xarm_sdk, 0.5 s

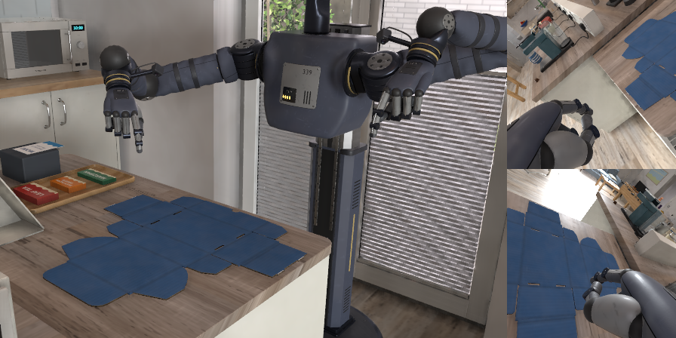R 572 -168 1022, 4 8 -100, 53 84 9, 0, tips 33 81 94, 29 111 121, 5 40 68, -10 37 61, -22 37 58. L 357 398 1124, 0 0 -100, -100 0 0, 0, tips 33 -78 95, 29 -110 121, 5 -40 64, -10 -38 58, -22 -38 54. Base. Camera 1328 833 1379, -73 -60 -32, -64 77 2
right.set_servo_cartesian([571.9, -167.5, 1022.0, 175.1, -0.3, 147.8])
right.set_gripper_position(0)
right.move_thumb(32.9, 80.7, 94.3)
right.move_index(28.8, 111.2, 120.8)
right.move_middle(4.7, 39.8, 67.6)
right.move_ring(-10.0, 37.2, 60.8)
right.move_little(-22.1, 37.1, 57.8)
left.set_servo_cartesian([357.3, 397.8, 1124.4, 180.0, 0.0, -90.0])
left.set_gripper_position(0)
left.move_thumb(32.6, -78.2, 94.6)
left.move_index(28.7, -110.2, 121.1)
left.move_middle(5.3, -39.7, 63.7)
left.move_ring(-10.1, -37.8, 58.5)
left.move_little(-21.7, -37.7, 54.1)
base.move(0.0, 0.0, 0.0)

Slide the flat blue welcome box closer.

right.set_servo_cartesian([587.4, -175.3, 1002.2, 172.8, 0.2, 145.2])
right.move_thumb(32.8, 77.8, 94.1)
right.move_index(28.8, 110.0, 121.2)
right.move_middle(5.4, 39.9, 64.5)
right.move_ring(-10.0, 37.2, 58.7)
right.move_little(-21.8, 37.3, 55.2)
left.set_servo_cartesian([409.4, 382.5, 1086.1, 182.4, -0.6, -99.2])
left.move_thumb(33.2, -77.6, 95.3)
left.move_index(28.8, -110.0, 121.2)
left.move_middle(5.3, -39.8, 63.6)
left.move_ring(-10.2, -37.8, 58.4)
left.move_little(-22.1, -38.0, 54.5)
